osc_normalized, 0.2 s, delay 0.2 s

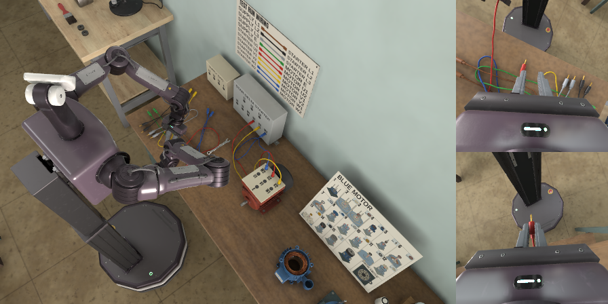R 197 -68 45, -49 12 -86, 37 93 -7, 11. L 395 39 104, -42 2 -91, -15 98 10, 24. Base. Camera -23 -751 1520, 35 34 -87, 69 -72 0

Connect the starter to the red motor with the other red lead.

[-0.001, -0.002, 0.000, 0.000, 0.000, 0.000, 1.00, -0.011, -0.038, -0.067, -0.057, 0.036, -0.094, 0.56, 0.000, 0.000, 0.000]
